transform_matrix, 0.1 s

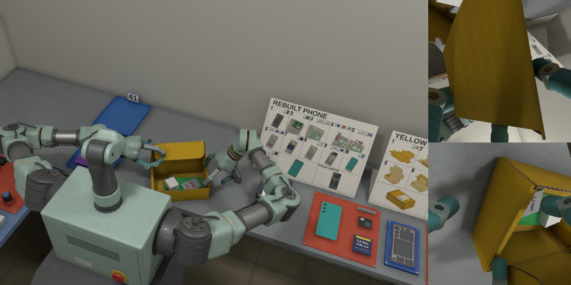R 524 -112 873, -13 46 -88, -25 84 48, 89, tips 0 -52 146, 46 26 146, -45 26 147. L 468 73 964, 38 -81 -45, 87 48 -12, 36, tips 0 42 148, 3 -18 139, -16 -9 143. Base. Camera -529 -424 2151, 68 20 -71, 34 -94 6
right matrix: -0.958 -0.253 -0.131 0.524 -0.285 0.839 0.463 -0.112 -0.007 0.482 -0.876 0.873; gripper: 0.089; thumb: 0.000 -0.052 0.146; index: 0.046 0.026 0.146; middle: -0.045 0.026 0.147
left matrix: -0.316 0.868 0.384 0.468 0.343 0.481 -0.807 0.073 -0.885 -0.123 -0.449 0.964; gripper: 0.036; thumb: 0.000 0.042 0.148; index: 0.003 -0.018 0.139; middle: -0.016 -0.009 0.143
base: 0.000 0.000 0.000

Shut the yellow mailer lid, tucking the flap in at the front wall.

right matrix: -0.963 -0.234 -0.135 0.527 -0.270 0.839 0.472 -0.114 0.002 0.490 -0.871 0.872; gripper: 0.091; thumb: 0.000 -0.053 0.146; middle: -0.049 0.025 0.147
left matrix: -0.101 0.874 0.476 0.446 0.397 0.474 -0.786 0.064 -0.912 0.110 -0.395 0.923; gripper: 0.026; thumb: 0.000 0.036 0.147; index: 0.007 -0.015 0.141; middle: -0.020 -0.012 0.145
